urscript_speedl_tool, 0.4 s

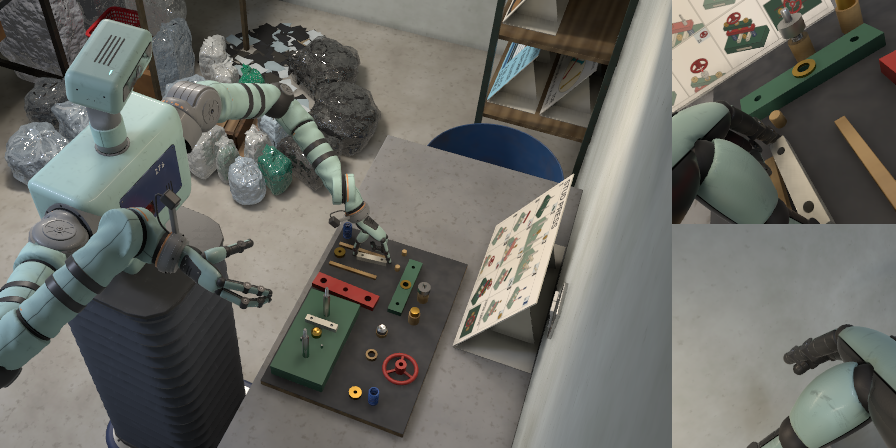R -112 946 738, 90 28 34, 33 9 -94, 81, tips 13 -10 103, 18 89 104, 3 90 105. L 111 1575 1273, -8 96 -25, -96 -1 27, 53, tips 12 3 104, 13 -88 104, 5 -37 63. Base. Camera 1608, 1 75 66, 100 -1 0

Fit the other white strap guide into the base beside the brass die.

speedl(in_tool([0.000, 0.000, 0.000, 0.00, 0.00, 0.00]), a=5) # right
rq_move(0) # right
set_thumb([0.000, 0.000, 0.000]) # right
set_index([0.000, 0.000, 0.000]) # right
set_middle([0.000, 0.000, 0.000]) # right
speedl(in_tool([0.011, -0.002, -0.023, 0.00, 0.00, 0.00]), a=5) # left
rq_move(134) # left
set_thumb([0.000, -0.025, 0.005]) # left
set_index([0.000, 0.033, 0.005]) # left
set_middle([0.000, 0.000, -0.010]) # left
set_base([0.000, 0.000, 0.000])
